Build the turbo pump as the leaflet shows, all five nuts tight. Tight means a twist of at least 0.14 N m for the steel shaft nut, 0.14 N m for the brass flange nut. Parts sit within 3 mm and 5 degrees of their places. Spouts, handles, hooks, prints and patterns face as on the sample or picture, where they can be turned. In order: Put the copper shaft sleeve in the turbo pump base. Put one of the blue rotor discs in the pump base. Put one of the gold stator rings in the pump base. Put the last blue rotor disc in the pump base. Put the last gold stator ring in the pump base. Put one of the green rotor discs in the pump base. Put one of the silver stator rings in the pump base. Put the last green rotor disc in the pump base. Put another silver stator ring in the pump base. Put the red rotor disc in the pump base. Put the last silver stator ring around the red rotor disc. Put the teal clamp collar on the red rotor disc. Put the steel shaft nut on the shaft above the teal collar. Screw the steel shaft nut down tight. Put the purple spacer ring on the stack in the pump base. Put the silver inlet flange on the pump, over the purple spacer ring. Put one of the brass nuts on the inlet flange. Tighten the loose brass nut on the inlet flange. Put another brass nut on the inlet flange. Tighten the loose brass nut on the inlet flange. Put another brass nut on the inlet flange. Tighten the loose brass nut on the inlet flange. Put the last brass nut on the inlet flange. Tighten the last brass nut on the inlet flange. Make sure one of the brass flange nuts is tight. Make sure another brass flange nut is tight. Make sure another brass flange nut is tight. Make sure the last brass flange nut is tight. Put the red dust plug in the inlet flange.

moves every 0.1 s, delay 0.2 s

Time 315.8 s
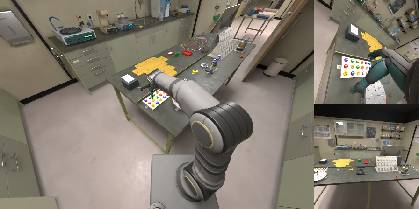C550 R493612376499600506484494599081t513485601i518594602m504594603e536546279 E500550

B506567414
B506564417
B505561421
B504558425
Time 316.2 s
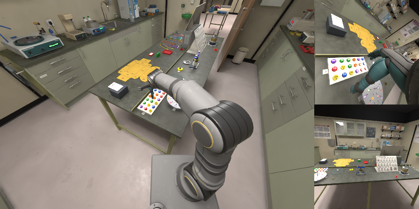C550 R493611376499600506484494599081t513485601i518594602m504594603e536546279 E500550

B504555430
B503551435
B503546440
B502542446
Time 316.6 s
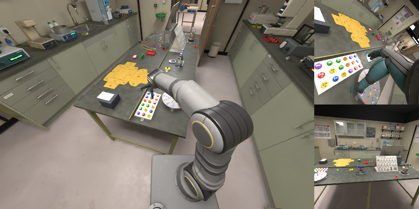C550 R493611376499600506484494599081t513485601i518594602m504594603e536546279 E500550

B502537452
B501532459
B501526466
B501520474
